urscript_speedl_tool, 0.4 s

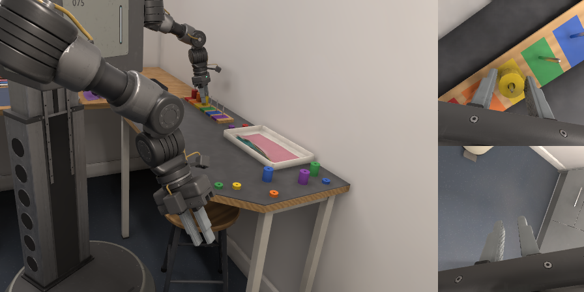R 15 473 623, 48 85 -22, 77 -53 -35, 21. L -14 519 1748, 25 97 -7, -28 0 -96, 40. Base. Camera 563, 4 40 92, 100 -10 0

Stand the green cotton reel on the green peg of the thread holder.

speedl(in_tool([0.000, 0.000, 0.000, 0.00, 0.00, 0.00]), a=5) # right
rq_move(207) # right
speedl(in_tool([0.007, -0.003, -0.028, 0.00, 0.00, 0.00]), a=5) # left
rq_move(162) # left
set_base([0.000, 0.000, 0.000])
